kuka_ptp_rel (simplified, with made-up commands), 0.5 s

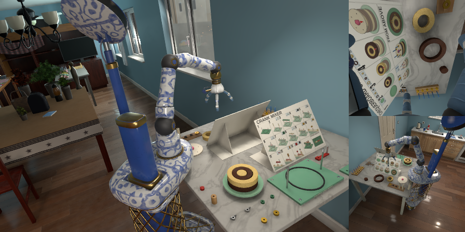R joints -12 22 -34 97 12 66 -46, 493 -119 274, -1 -1 -100, 94 35 -1, 142, tips 0 -98 136, 85 49 136, -85 49 136. Torso joints 585. Base. Camera -786 -729 876, 72 56 -41, 55 -82 -16

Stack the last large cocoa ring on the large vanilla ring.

PTP_REL {A1 1.68, A2 18.25, A3 3.11, A4 -18.62, A5 8.00, A6 1.90, A7 2.91}
